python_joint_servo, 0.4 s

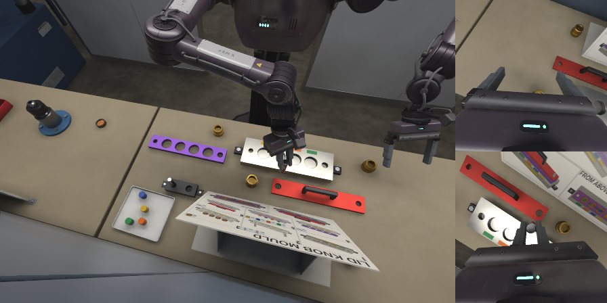R joints 93 11 -99 94 -66 -15 -42, 503 82 112, 33 21 -92, 55 -84 0, 19. L joints 16 113 -43 130 -24 -25 -55, 454 434 136, 65 16 -74, 24 -97 0, 110. Torso joints 756. Base. Camera 825 -18 767, -45 -12 -88, -17 98 -4
right.servo_j([1.632, 0.183, -1.736, 1.632, -1.148, -0.259, -0.734])
right.gripper.move(0.019)
left.servo_j([0.286, 1.970, -0.753, 2.261, -0.411, -0.441, -0.959])
left.gripper.move(0.110)
torso.move(0.756)
base.move(0.000, 0.000, 0.000)

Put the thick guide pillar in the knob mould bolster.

right.servo_j([1.617, -0.078, -1.725, 1.447, -1.131, -0.212, -0.831])
right.gripper.move(0.009)
left.servo_j([0.286, 1.970, -0.753, 2.262, -0.412, -0.442, -0.959])
